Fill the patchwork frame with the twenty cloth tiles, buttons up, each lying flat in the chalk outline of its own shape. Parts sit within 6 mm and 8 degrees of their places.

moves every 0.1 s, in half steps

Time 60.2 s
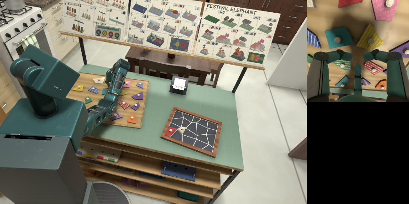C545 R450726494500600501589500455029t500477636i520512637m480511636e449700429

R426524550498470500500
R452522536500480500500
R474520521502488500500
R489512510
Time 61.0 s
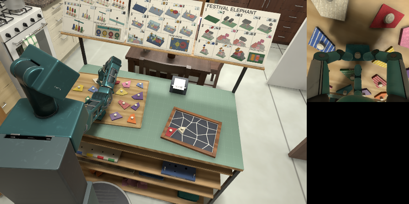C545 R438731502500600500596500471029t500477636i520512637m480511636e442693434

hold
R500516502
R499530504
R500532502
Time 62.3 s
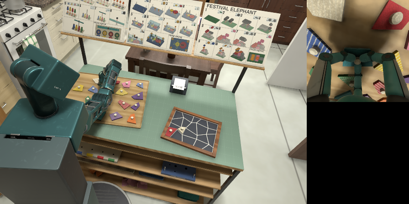C545 R438737502500600500596500470014t500484637i512507637m485508637e442695434

Rt500509492i486492487m516491488
R500498500i487493489m514492489
R500480500t500509495m513493491
R505460497500498500500t500508495i488493491
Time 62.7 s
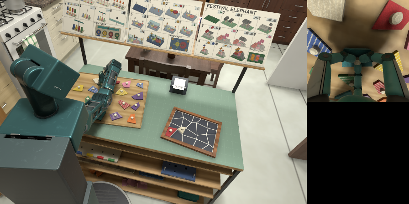C545 R438736502500600500596500470011t500485635i511506635m488507635e442694434

R528452488504486501500
R559456479508474500500
R591458497523472497500t500509495i487493490m513492490
R612458523536474494500t500510493i486492488m515491488
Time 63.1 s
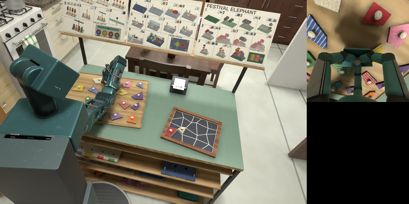C545 R448727500500600508599501484011t500485635i511506635m488507636e449692433

R626468532542474488500t500511493i485491487m516491487
R631480528538472478500
R634490516532470471500
R635490510525468463500i484491487m516490487
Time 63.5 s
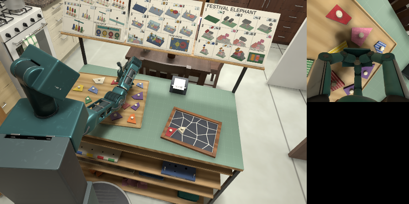C545 R475722507509593535599490503011t500485635i511506635m488507635e461688431

R636494500519466455500t500512492i483490486m517490486
R634494489513462448500
R633496477503454443500
R631496468496450441500
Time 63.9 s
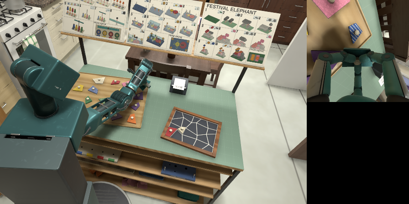C545 R504721505527583549586456527011t500485635i511506636m488507635e470684428

R626498456487444441500
R621500443477440441500
R612498428468438445500
R602498418460438451500
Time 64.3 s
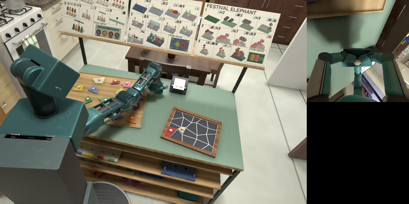C545 R529720494537577552544436563011t500485635i511506636m488507635e477681424

R593500405455440458500
R583502395449444465500
R571502385446450475500
R562504379444454484500
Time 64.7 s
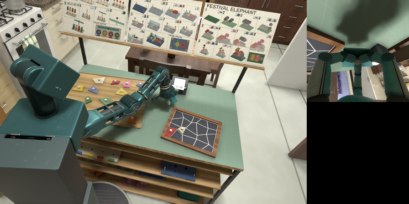C545 R547720473537584541498457590011t500485635i511506636m488507635e482684418

R553504375446460493500
R545504371449464500500
R534508368455466508500
R526510366459468517500
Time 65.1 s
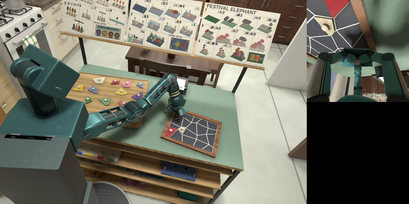C545 R556722446529594518472490595011t500485635i511506636m488507635e488688411

R516514366465470526500
R513518369472472532500
R522526382480468532500
R537528398488464526500
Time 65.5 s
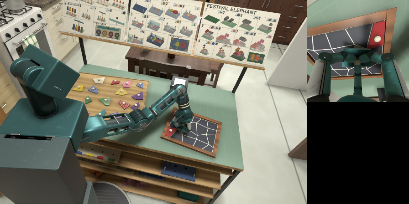C545 R559726419507600503452501588011t500485635i511506635m488507635e495691400

R547526425492464515500
R547522450497470503500
R531518475500482500500
R513518491500492498500
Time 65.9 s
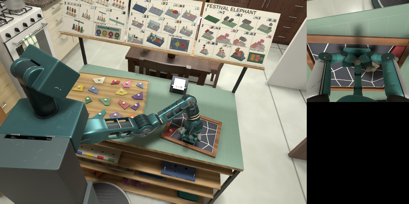C545 R567730407499600500436500577011t500485635i511506636m488507635e499690392

R502512500
hold
Ri483490485m517489485
hold
hold
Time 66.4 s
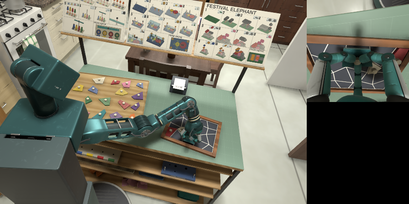C545 R568732407500600500434500575011t500485635i511506635m488507635e499691392

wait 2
R496506499m517489485
R496514499500502500500m517489485
R496518499m517489485
R498516500m517489485
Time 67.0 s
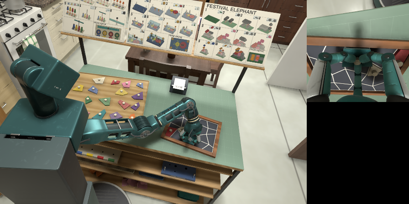C545 R568735406500600500435500576011t500485635i511506635m488507635e498692392

R500514500m517489485
R500512500t500509494i487492489m513491489
R500508500t500503498i495497497m505497497
Rt500499500i500500501m500500501
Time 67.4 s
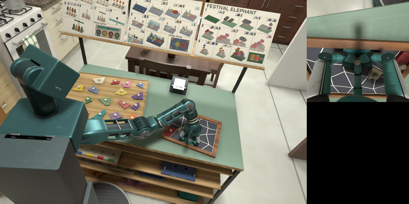C545 R568737407500600500435500576011t500485635i511506636m488507636e498693392

Rt500499500i501501500m499501500
Rt500498500i502501500m498501500
Rt500498499i502501499m498501499
Rt500497500i502501500m498501500
Rt500498500i503501500m498501500
R500498500t500500499m498501500
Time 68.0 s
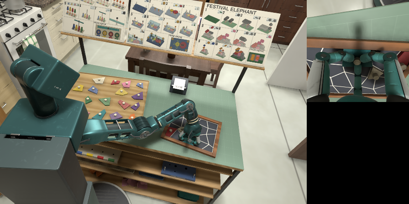C545 R568737407500600500435500576018t500481635i513508635m485509635e498693392

R500486500t500501499m498501500
R498472501t500499500i504502500m497502500
R487460513500496500500t500497502i505503501m497502501
R469458527500494500500t500496502
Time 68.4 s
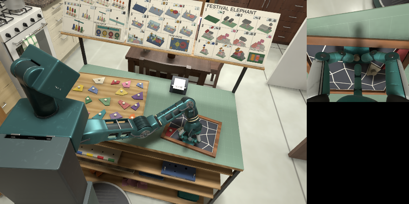C545 R567734407500600500435500576022t500481635i516509635m483510635e498692393

R445462548500488500500m498501501
R426468569500484500500
R411476586500480500500
R405484594500478500500
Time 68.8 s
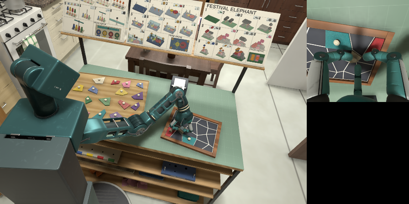C545 R555726418501600500428500569029t500477636i520511636m481511636e490698400

R406492601500474498500
R409496606501472494500
R411498606502472492500
R411496606501474494500
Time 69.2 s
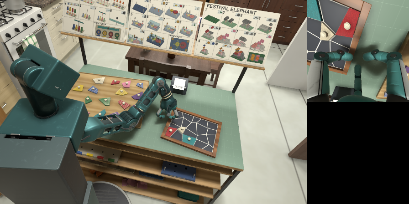C545 R534724442505600501415503553029t500477636i520511636m480511636e478703410

R407496603501476496500
R404496600503476497500
R400498597502476499500
R399500595502478500500
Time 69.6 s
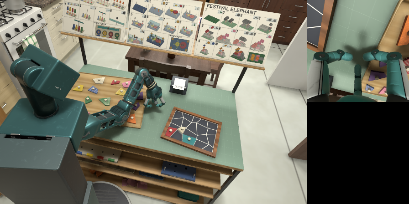C545 R517724460507600503408506539029t500477636i520511636m480511636e465703420

R396500590501480502500
R393502585499480504500
R390502582499482506500
R387504578497484505500
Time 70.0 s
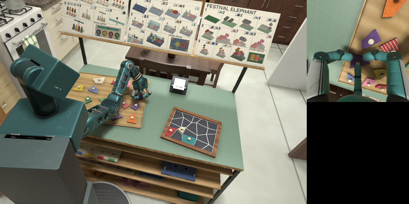C545 R495724478505600504403504525029t500477636i520511636m480511636e453699428

R384512573496484507500
R385518569494486507500
R402520565497486505500
R424522558499486504500
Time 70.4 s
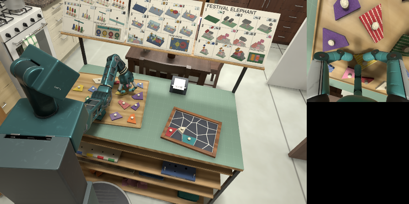C545 R469727495501600500401501514029t500477636i520511636m480511636e441691436

R451524542500490502500
R472520524
R489512512502498500500
R497506503
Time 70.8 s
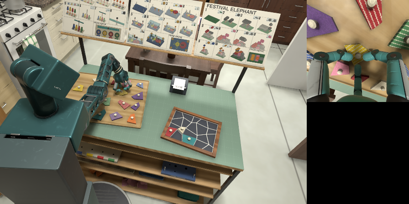C545 R462731501500600499400500509029t500477636i520511636m480511636e437685438

hold
hold
hold
R499516498
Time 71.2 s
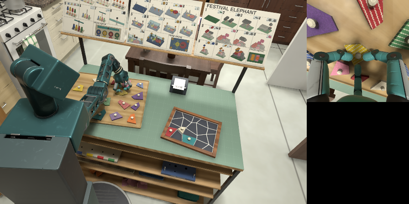C545 R462732501500600500400500509029t500477636i520511636m480511636e437686438

R499530496
R499532498
R500522500t500504500i498499500m502499500
Rt500506500i496498500m504498500
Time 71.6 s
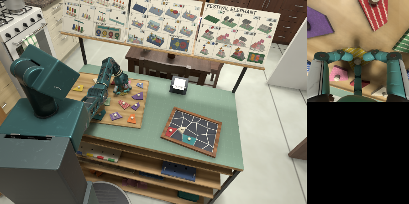C545 R462737501500600500400500509027t500479636i519511636m481511636e437689437

hold
Rt500504500i496498500m504498500
Rt500503500i496498500m504498500
R500500500t500503500i496498500m504498500
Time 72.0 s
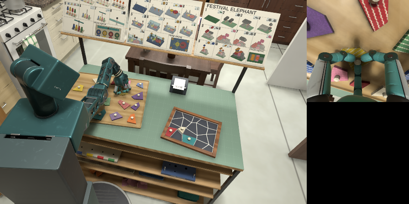C545 R462737501500600500400500509017t500484637i514508636m485509637e437689437

Rt500504500i496498500m501500500
Rt500498500i496497500
Rt500500499i499500500m501499500
Rt500505496i493496494m509495494
Rt500511493i488493490m514492490
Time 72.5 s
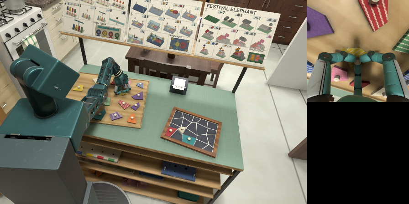C545 R462737501500600500400500509013t500485636i512507636m486508636e437689437

Rt500511493i487493489m514492489
R500496500i488493491
R500480500t500509494
R502462499500504500500m513493491
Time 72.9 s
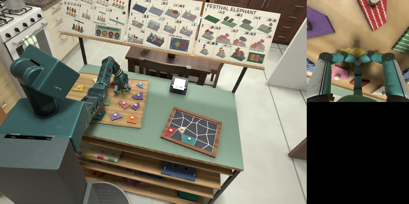C545 R462735501500600500400500509011t500486635i511506635m487508636e437688437

R517454488502522499500
R538458478504544499500
R571460488517562498500
R600462504530572495500t500510493i487492489m515492489
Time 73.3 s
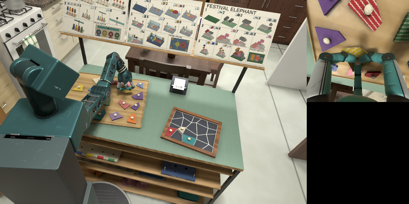C545 R472726499503600508409499541011t500486635i511506635m487508636e441685438

R619470510540576495500t500512492i485491488m517491487
R626476508544578498500t500513491i483490486m518490485
R623484503545578503500m518490485
R615488499546578507500
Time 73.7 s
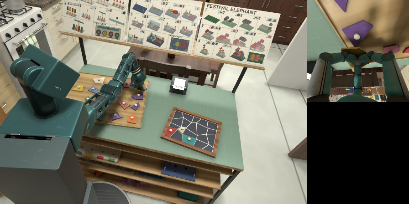C545 R497722501515593534444480580011t500486635i511506635m487508636e455681436

R606494495547578511500
R595496492548578516500
R585496488547578520500
R578496484544578523500
